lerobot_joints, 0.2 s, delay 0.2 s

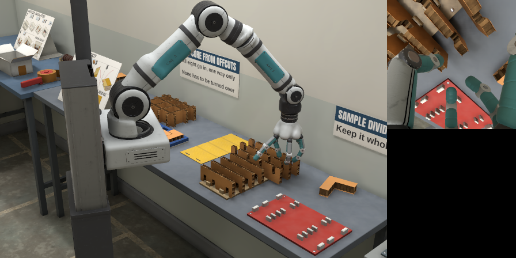R joints 0 41 97 1 43 70, 622 5 114, -1 1 -100, 33 -94 -1, 45, tips 0 -31 147, 112 -37 130, 18 25 147, -18 25 147, -113 -36 129. Torso joints 752. Base. Camera -148 -1513 976, 24 88 -41, 96 -27 0
{"j1.pos": -0.2, "j2.pos": 41.0, "j3.pos": 96.7, "j4.pos": 0.7, "j5.pos": 42.6, "j6.pos": 70.3, "grip.pos": 29, "thumb_x.pos": 0.0, "thumb_y.pos": -31.1, "thumb_z.pos": 147.0, "index_x.pos": 112.2, "index_y.pos": -36.8, "index_z.pos": 129.7, "middle_x.pos": 17.7, "middle_y.pos": 24.6, "middle_z.pos": 146.9, "ring_x.pos": -18.3, "ring_y.pos": 24.6, "ring_z.pos": 146.8, "little_x.pos": -112.6, "little_y.pos": -36.3, "little_z.pos": 128.9, "t1.pos": 751.6, "forward.pos": 0.0, "left.pos": 0.0, "turn_left.pos": 0.0}

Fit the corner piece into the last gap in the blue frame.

{"j1.pos": 5.9, "j2.pos": 52.3, "j3.pos": 79.0, "j4.pos": 0.1, "j5.pos": 48.5, "j6.pos": 62.6, "grip.pos": 29, "thumb_x.pos": 0.0, "thumb_y.pos": -31.5, "thumb_z.pos": 147.0, "index_x.pos": 112.4, "index_y.pos": -36.6, "index_z.pos": 129.6, "middle_x.pos": 17.6, "middle_y.pos": 25.3, "middle_z.pos": 146.8, "ring_x.pos": -17.9, "ring_y.pos": 23.9, "ring_z.pos": 146.8, "little_x.pos": -112.7, "little_y.pos": -36.3, "little_z.pos": 128.8, "t1.pos": 751.6, "forward.pos": 0.1, "left.pos": -0.1, "turn_left.pos": 0.0}
